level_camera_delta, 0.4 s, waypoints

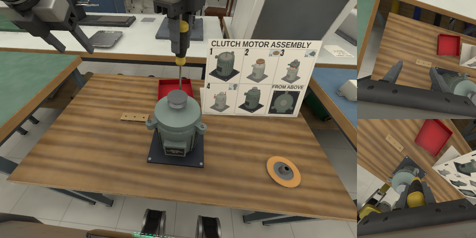R 5 159 368, 0 100 0, 65 0 76, 29. L -274 171 383, 3 91 41, 100 0 -7, 70. Base. Head 6 51. Camera 489, 0 78 63, 100 0 0

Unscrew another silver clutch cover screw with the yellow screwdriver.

R500503501500393500472 L500500501 B500500500
